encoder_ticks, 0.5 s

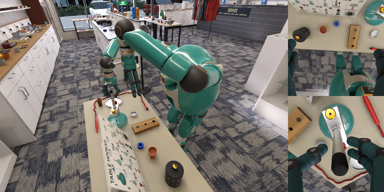R joints 119 48 -101 86 112 -74 94, 523 -103 283, 1 0 -100, 79 -61 1, 32, tips 0 -23 145, 12 26 146, -12 28 146. L joints 113 59 -57 88 -71 116 -29, 463 170 493, 0 0 -100, 0 -100 0, 126, tips 0 75 145, 12 -74 147, -12 -74 147. Torso joints 463. Base. Camera 614 698 818, -30 -76 -58, -92 40 -4
3399,2595,896,3031,3326,1210,3123,32,0,-23,145,12,26,146,-12,28,146,3333,2718,1401,3044,1237,3364,1717,126,0,75,145,12,-74,147,-12,-74,147,463,0,0,2048

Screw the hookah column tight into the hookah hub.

3357,2605,961,3030,3286,1173,2514,19,0,-17,145,12,17,147,-12,20,147,3333,2718,1401,3045,1237,3364,1717,126,0,75,145,12,-74,147,-12,-74,147,463,0,0,2048
